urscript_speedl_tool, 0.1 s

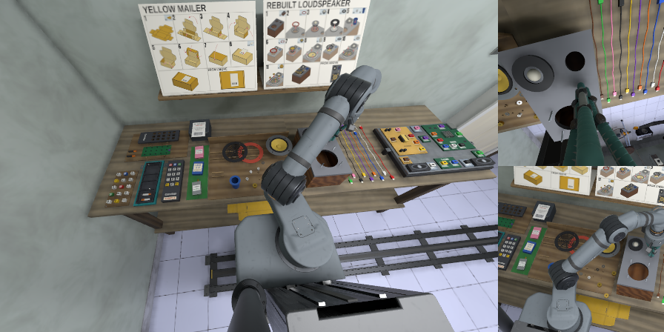R 416 637 564, 1 100 1, 81 -1 58, 2. Base. Camera 1613, 0 85 53, 100 0 0

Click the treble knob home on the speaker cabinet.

speedl(in_tool([0.000, 0.000, 0.000, 0.00, 0.00, 0.00]), a=5)
rq_move(254)
set_base([0.000, 0.000, 0.00])
